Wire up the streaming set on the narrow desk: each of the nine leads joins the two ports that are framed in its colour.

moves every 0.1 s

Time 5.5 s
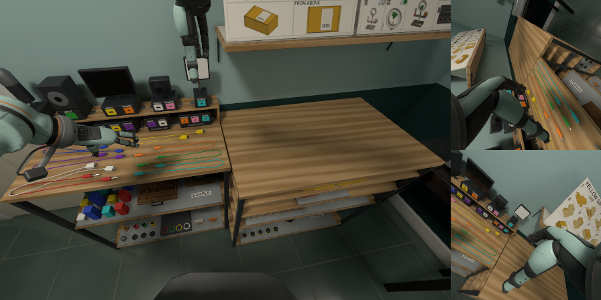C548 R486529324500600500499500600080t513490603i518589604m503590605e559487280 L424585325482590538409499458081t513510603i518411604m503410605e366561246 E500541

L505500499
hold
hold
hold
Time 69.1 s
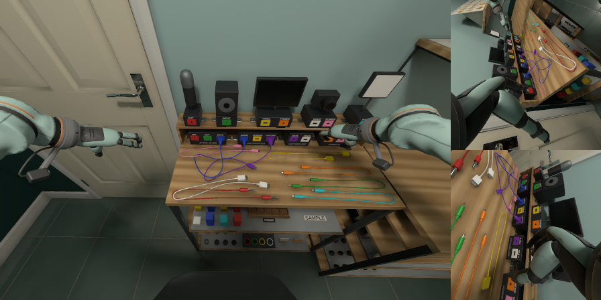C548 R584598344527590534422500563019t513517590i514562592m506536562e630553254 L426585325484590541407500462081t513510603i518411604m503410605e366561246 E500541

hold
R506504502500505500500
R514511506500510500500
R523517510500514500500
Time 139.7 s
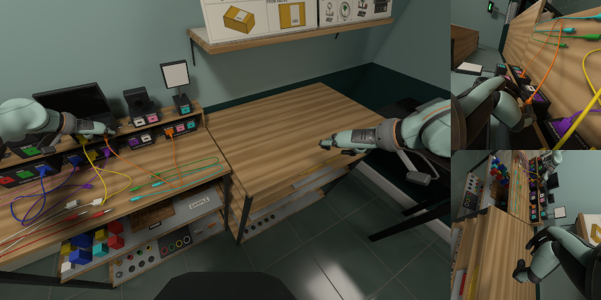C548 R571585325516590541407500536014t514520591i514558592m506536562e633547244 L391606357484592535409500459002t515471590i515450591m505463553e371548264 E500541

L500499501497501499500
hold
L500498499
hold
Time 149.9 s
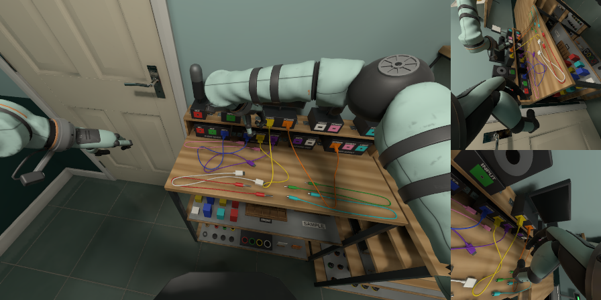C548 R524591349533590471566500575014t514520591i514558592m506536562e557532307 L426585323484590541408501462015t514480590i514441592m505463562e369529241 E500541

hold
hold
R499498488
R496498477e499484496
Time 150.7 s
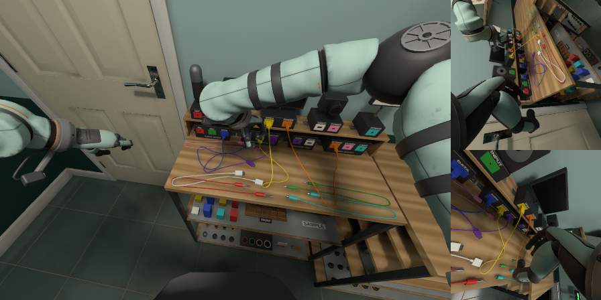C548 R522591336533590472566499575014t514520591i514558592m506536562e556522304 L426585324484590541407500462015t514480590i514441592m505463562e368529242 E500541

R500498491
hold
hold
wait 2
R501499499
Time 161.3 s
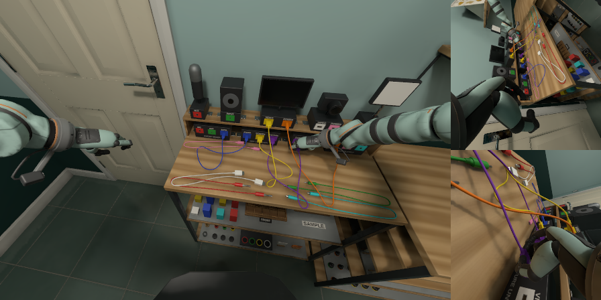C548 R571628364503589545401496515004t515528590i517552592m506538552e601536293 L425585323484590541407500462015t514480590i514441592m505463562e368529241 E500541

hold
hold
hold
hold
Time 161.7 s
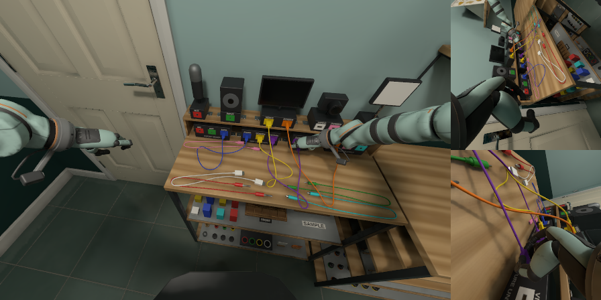C548 R571628364503589545401496515005t515528591i516552592m506538552e601536293 L425585323484590541407500462015t514480590i514441592m505463562e368529241 E500541

R500497501500500498500
R501496503499500497500t501507496i500493496m500500501e496500503
R501497503t501507497
R501498503t501506497i500494497
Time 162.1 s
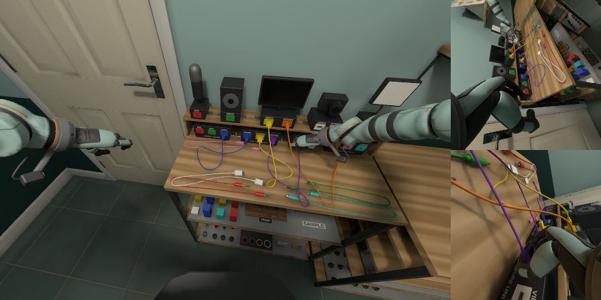C548 R571627366506590544401499515005t516527591i515552591m506538553e600536294 L425585323484590541407500462015t514480590i514441592m505463562e368529241 E500541

R501498503
R501498503e499504501
R500498503e500506501
R501498503i501495498e500506501
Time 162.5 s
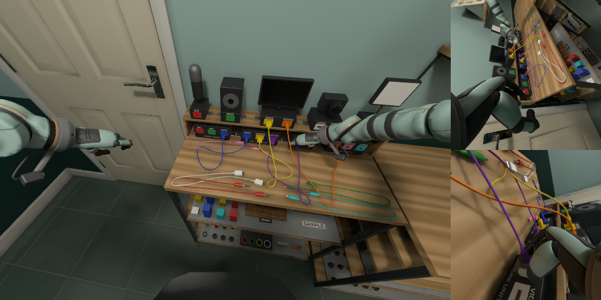C548 R571627367506590544401499515005t517527590i515552591m506538553e600537294 L425585324484590541407500462015t514480590i514441592m505463562e368529241 E500541

Ri501494497
R501499501500501499500t499508497i501493497
Rt499509496i501492496
R501499501500500500500t499510495i502491495
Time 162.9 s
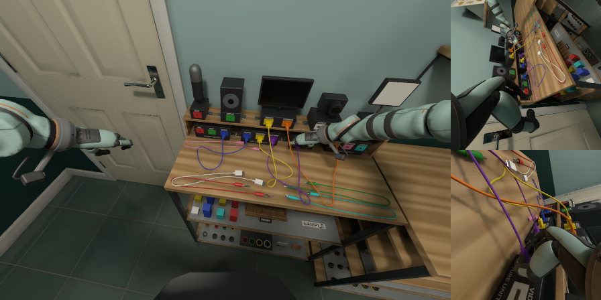C548 R572627368507590544401500515005t517527590i515552591m506538553e600537295 L425585324484590541407500462015t514480590i514441592m505463562e368529242 E500541

Rt499511495i502490495
Rt499513494i502489494
R501500500
hold
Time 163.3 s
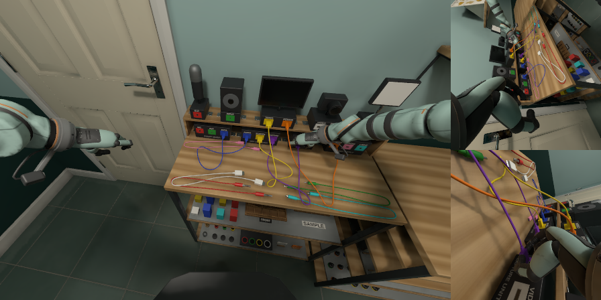C548 R572627368506590544401500515005t516527590i515552591m506538553e600538295 L425585324484590541407500462015t514480590i514441592m505463562e368529242 E500541

hold
hold
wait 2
R500499498
R500499496
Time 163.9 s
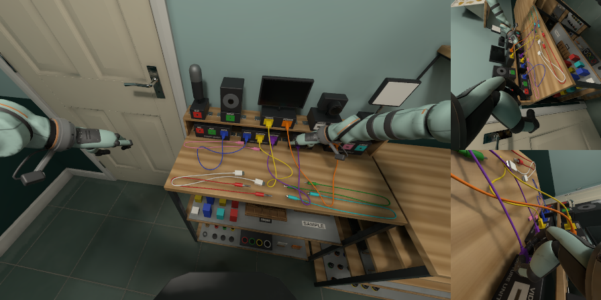C548 R571627368506590544401500515005t516527591i515552591m506538553e600538294 L425585324484590541407500462015t514480590i514441592m505463562e368529242 E500541

R500499494t500511494i502490495
R500498493t500507496i501494497e506502496
Rt500506497i501495498
hold
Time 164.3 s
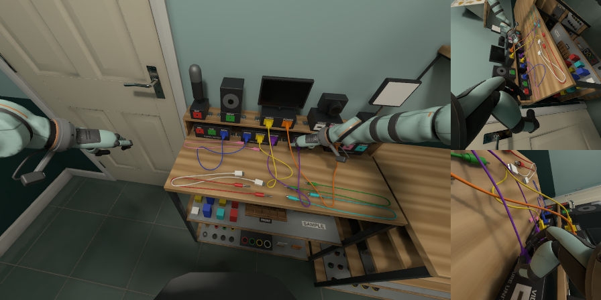C548 R571627365506590544401500515005t515527590i515552591m506538553e602538292 L425585324484590541407500462015t514480590i514441592m505463562e368529241 E500541

hold
hold
hold
hold
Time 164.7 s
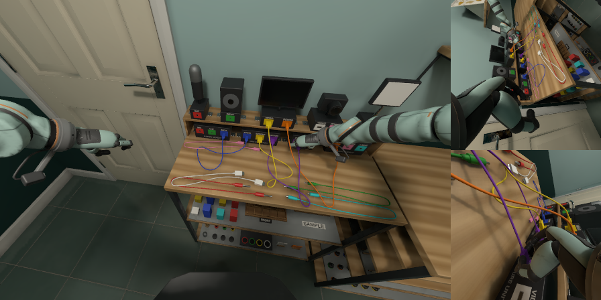C548 R571628366506590544401500515005t515527590i515552591m506538553e602538292 L425585324484590541407500462015t514480590i514441592m505463562e368529241 E500541

hold
hold
hold
R499498499
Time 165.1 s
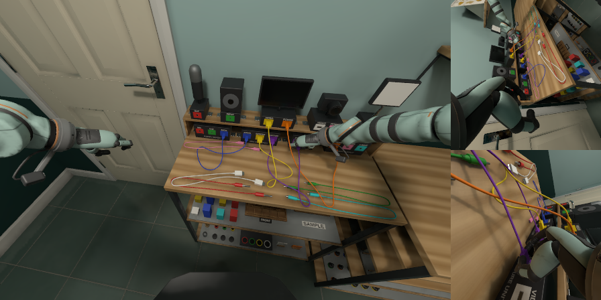C548 R571627366506590544401500515005t515527590i515552591m506538553e602538293 L425585324484590541407500462015t514480590i514441592m505463562e368529241 E500541

hold
hold
hold
hold
R501498499502499500500
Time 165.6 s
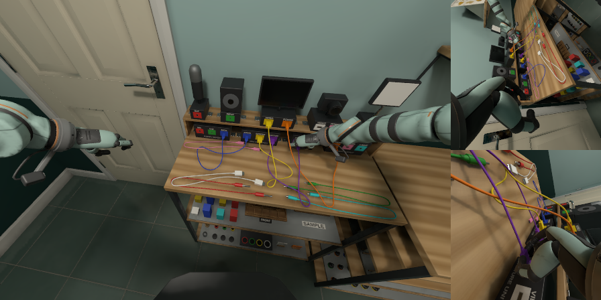C548 R571627366506590544401500515005t515527590i515552591m506538553e602538293 L425585324484590541407500462015t514480590i514441592m505463562e368529241 E500541

R501498500504498500500
R501499500504499500500
R501499500504499500500
R501499501
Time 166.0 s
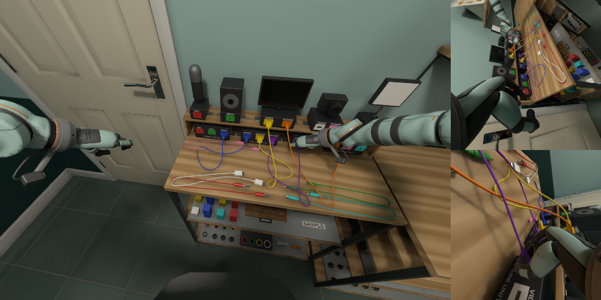C548 R571627366505587549401499513005t515527590i515552591m506538553e604539291 L425585324484590541407500462015t514480590i514441592m505463562e368529241 E500541

R501499502
R500498503
R500498503
Ri501494497
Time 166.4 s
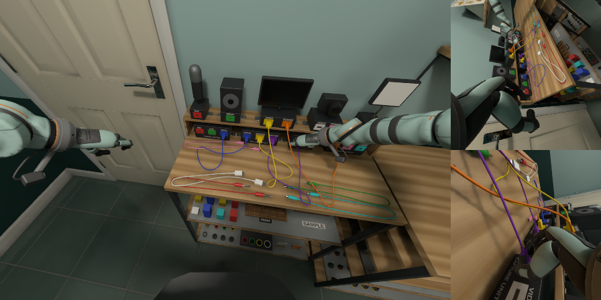C548 R571627368505587549401499513005t515527590i515552591m506538553e604540292 L425585324484590541407500462015t514480590i514441592m505463562e368529242 E500541

Rt500507497i501493497
Rt500509496i501492496
Rt501510495i502491495
Rt500511495i502489495
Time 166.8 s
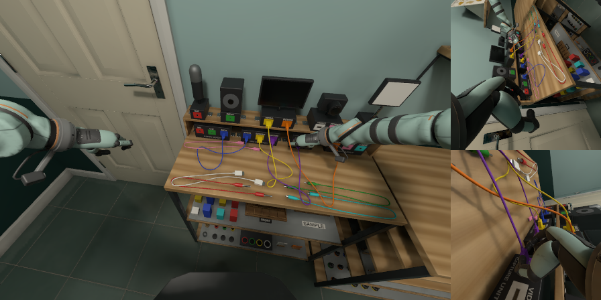C548 R571627368505587549401499513005t515527590i515552591m506538553e604540292 L425585324484590541407500462015t514480590i514441592m505463562e368529242 E500541

R501499500t500512494i502488494
hold
Rt501512494
Rt501515492i503486492
Rt503523486i505479486
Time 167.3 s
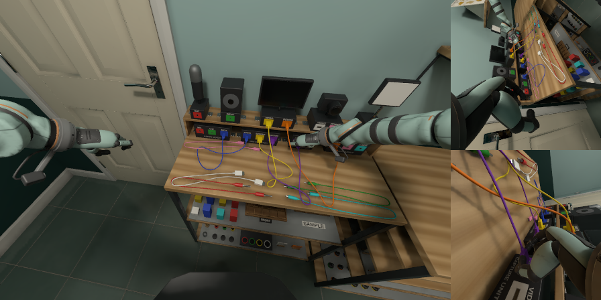C548 R572627368505587549401499513005t515527590i515552591m506538553e604540292 L425585324484590541407500462015t514480590i514441592m505463562e368529242 E500541

Rt504525482i506477482
R500499501t504526482
hold
R501499502i506476482
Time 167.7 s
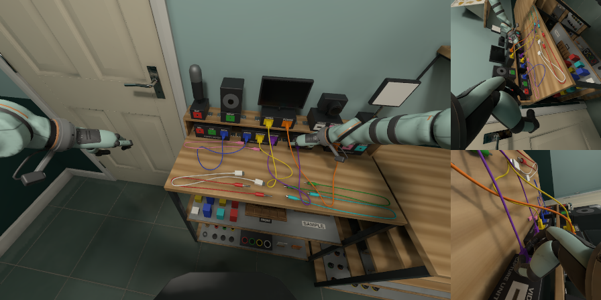C548 R571627368505587549401499513004t516528591i515552591m506538553e604540292 L425585324484590541407500462015t514480590i514441592m505463562e368529242 E500541

R502499503
R502499504500499500500
R503499505500497500500
R503499507500496500500
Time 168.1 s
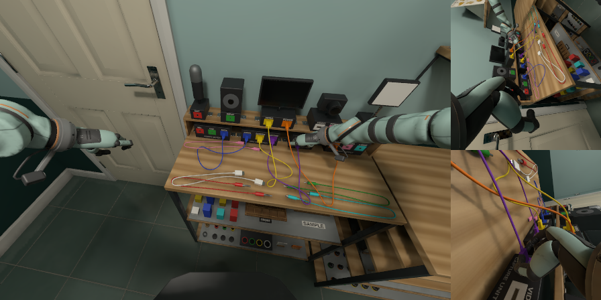C548 R572627369504587549401499510004t517528591i515552591m506538553e603541294 L425585324484590541407500462015t514480590i514441592m505463562e368530243 E500541

R502500507500497500500
R502499506500497500500
R502498505500497500500
R502499505500496500500
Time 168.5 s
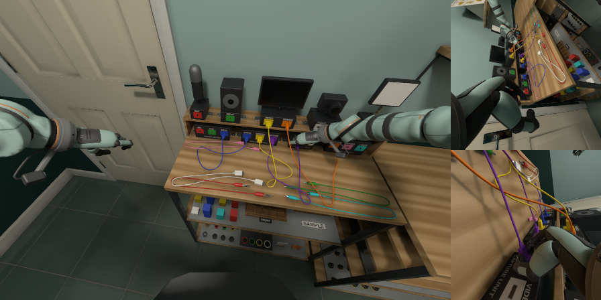C548 R572627371502587549400499506004t518528591i515552591m506538553e601542295 L425585324484590541407500462015t514480590i514441592m505463562e368529242 E500541

R502499505501497500500
R502499505501498500500t499526481
R502499506
R502499507500500500500
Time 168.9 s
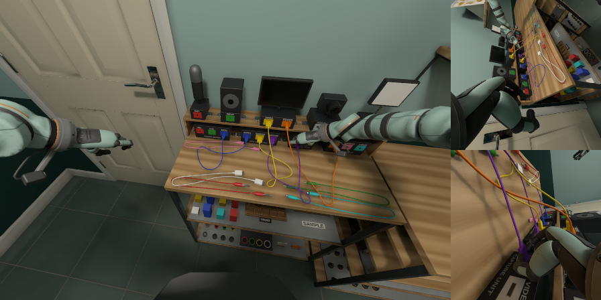C548 R572627372500587550400499502004t519528591i515552591m506538553e600543296 L425585324484590541407500462015t514480590i514441592m505463562e368530243 E500541

Rt501526480
hold
hold
hold
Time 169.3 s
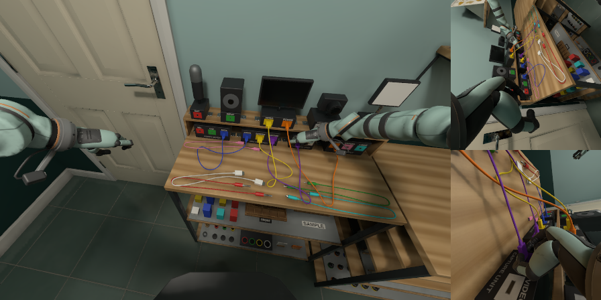C548 R572627373500587549400499502004t520528591i515552591m506538553e600544296 L425585324484590541407500462015t514480590i514441592m505463562e368530243 E500541

hold
hold
hold
hold
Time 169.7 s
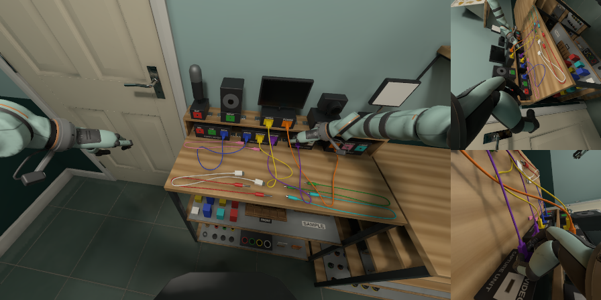C548 R572627373500587549400499502004t520528591i515552592m506538553e599544296 L425585324484590541407500462015t514480590i514441592m505463562e368529242 E500541

R500499499
hold
hold
hold
R500498499
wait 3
Rt500523483i505478483
Rt499512494i502489494
Rt500499500i500499500
Ri500501500
Rt500498500i500502500
Rt500498500i500503500
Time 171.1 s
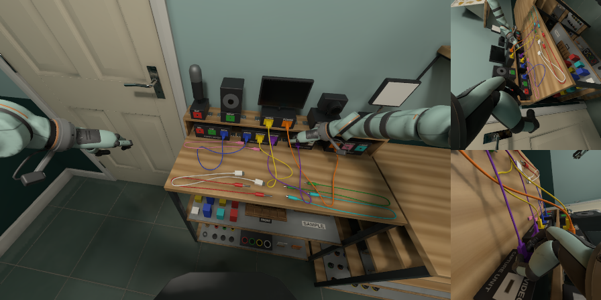C548 R572627372500587550400499502006t520527591i515553592m506538553e600543295 L425585324484590541407500462015t514480590i514441592m505463562e368529241 E500541

Rt500496500i500504500
Rt497495500i499504500m500499504
Rt496497500i499502500m500498506
Rm500498506
